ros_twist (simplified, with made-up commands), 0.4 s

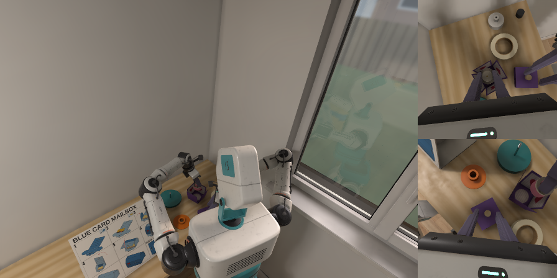R 393 -88 74, 22 31 -93, 82 -57 0, 50. L 555 -85 129, 6 -38 -92, -99 -15 -1, 30. Base. Camera -413 394 1218, 72 -40 -57, -44 -90 7

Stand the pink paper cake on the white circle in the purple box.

right_twist: {linear: {x: 0.000, y: 0.000, z: 0.000}, angular: {x: 0.00, y: 0.00, z: 0.00}}
right_gripper: {position: 0.050}
left_twist: {linear: {x: 0.003, y: 0.006, z: -0.098}, angular: {x: 0.00, y: 0.00, z: 0.00}}
left_gripper: {position: 0.029}
cmd_vel: {linear: {x: 0.000, y: 0.000}, angular: {z: 0.000}}
